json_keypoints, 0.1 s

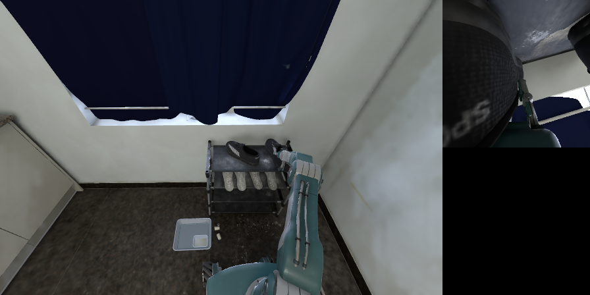R 760 -305 711, 81 9 -59, 6 97 23, 7. Base. Head -6 43. Camera 25 144 1488, 73 -7 -68, -10 -100 0
{"arm": {"points": [662.9, -316.1, 780.7, 758.8, -317.8, 707.4, 760.3, -291.7, 713.7]}, "base": [0.0, 0.0, 0.000], "head": [-0.099, 0.749]}

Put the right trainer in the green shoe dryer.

{"arm": {"points": [662.6, -315.9, 787.1, 758.9, -314.3, 714.8, 760.0, -294.7, 719.5]}, "base": [0.0, -0.2, 0.000]}
